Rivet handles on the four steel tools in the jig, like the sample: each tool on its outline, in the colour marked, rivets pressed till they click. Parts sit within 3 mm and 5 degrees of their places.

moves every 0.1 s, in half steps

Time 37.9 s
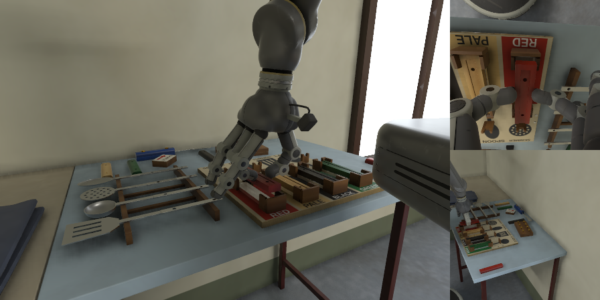C515 R515548366489599508411493456021t500476658i530608670m500520660r470595676e564396327

R501500498
hold
hold
R499504502
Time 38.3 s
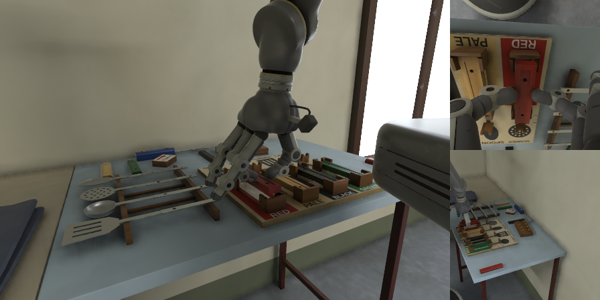C515 R515548366488599508411493456021t500476658i530608670m500520660r470595676e564396327

R501508503504500501500
R501516503
R500522500
R500524500
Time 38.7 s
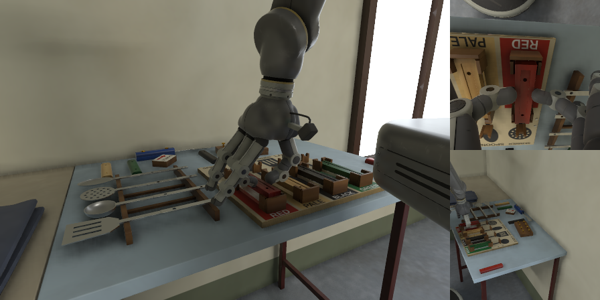C515 R515551366488599509411493456021t500476658i530608670m500520660r470595676e561397329

R500520500
R500512500
hold
hold
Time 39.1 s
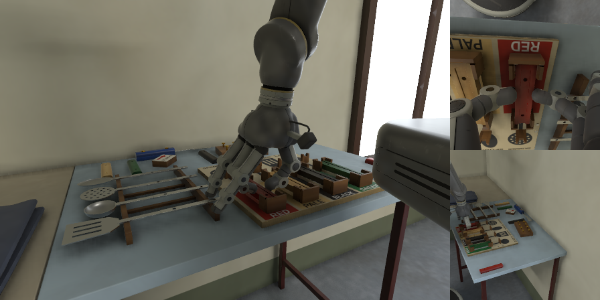C515 R515554366488599509411493456021t500476658i530608670m500520661r470595676e559398331

R500500500t500503499m500494497
Rt500501499m500498499
R500498500t500499500m500501500
R498492499t500501500i500516487m500498499r500529481
R493476497500498500500t500503499i500515488m500495498r500527483
R480462492500492500500t500505498i500508494m500492496r500514492
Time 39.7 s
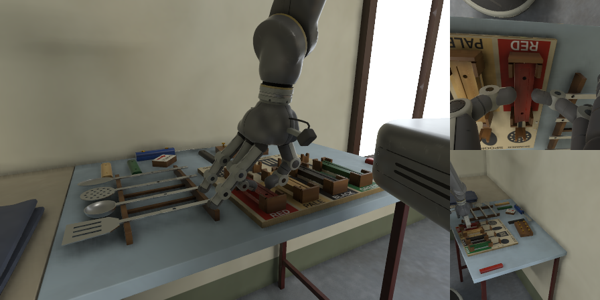C515 R515552366488599509411493455020t500475658i530619662m500519660r470616664e561397329

R451468483498470499500t500507497i500494505m500492496r500492505
R431484475497448497500i500492506r500492506e483506506
R424496474496438494500t500501501i500505495m500504503r500509493e469514518
R425498472495434496500i500510491r500513490e469518524
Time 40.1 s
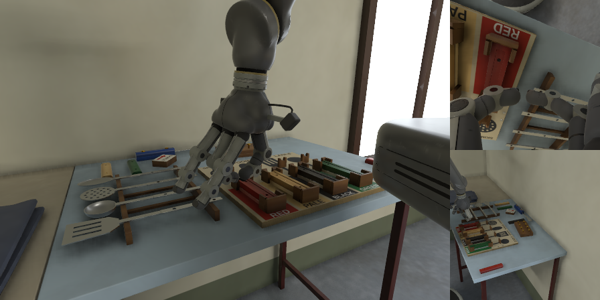C515 R501547361488599503431494428008t500481656i530613667m500512657r470615665e558398329

R429498474495434496500i500514488e467520528
R429500472498436495500e466522527
R427500473498434495500i500505496r500504496e462526526
R432500475498438495500i500504497
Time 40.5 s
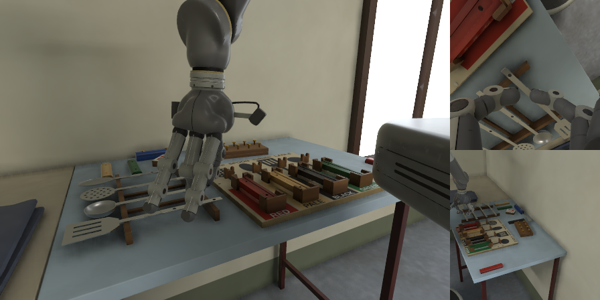C515 R485547355493600496476494403013t500481657i530623658m500517660r470621660e550403335

R461500484499464497500i500502498
Ri500500499
hold
Ri500503498
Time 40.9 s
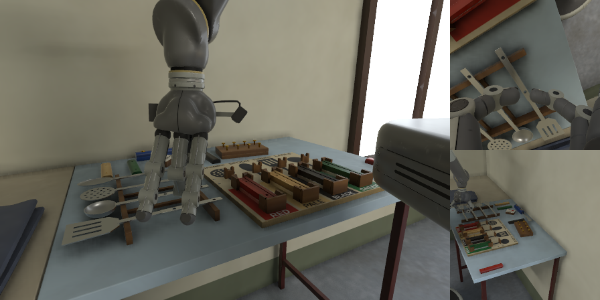C515 R480547353495600494492494401013t500480657i530621660m500517660r470622660e547405336

hold
R494496498500496500500i500504496
R483486493500490500500i500501499
R472482489501482498500
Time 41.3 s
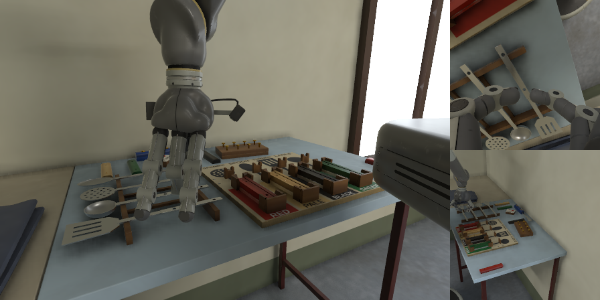C515 R479546352495600494495494400013t500480657i530625656m500517660r470622660e547405336

R463490485501472498500
R457502483501468498500
R455508484501466496500
R457510485501464496500
